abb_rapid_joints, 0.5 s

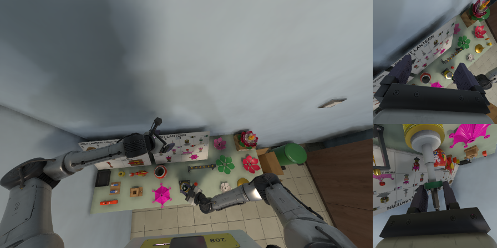R joints 22 24 -117 89 -63 -45 -76, 165 9 169, 48 70 -53, -82 57 0, 35. L joints 49 48 -79 130 39 -60 -141, 401 95 468, 35 -46 -81, -71 -69 9, 94. Torso joints 732. Base. Camera 219 -4 1058, 40 -2 -91, -6 -100 0
T_ROB_R: MoveAbsJ [22.1,24.0,-116.7,88.9,-63.4,-44.9,-75.7], vmax, fine, tool0;
T_ROB_R: g_MoveTo 35.0;
T_ROB_L: MoveAbsJ [49.0,47.7,-78.5,129.9,39.5,-60.2,-141.0], vmax, fine, tool0;
T_ROB_L: g_MoveTo 94.0;
Set_torso [732.0];
Set_base [0.0,0.0,0.0];

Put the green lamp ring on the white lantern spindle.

T_ROB_R: MoveAbsJ [20.5,21.0,-117.2,79.6,-69.6,-43.1,-67.3], vmax, fine, tool0;
T_ROB_R: g_MoveTo 50.0;
T_ROB_L: MoveAbsJ [49.0,47.7,-78.6,129.9,39.4,-60.2,-141.0], vmax, fine, tool0;
Set_base [0.0,-0.1,0.0];
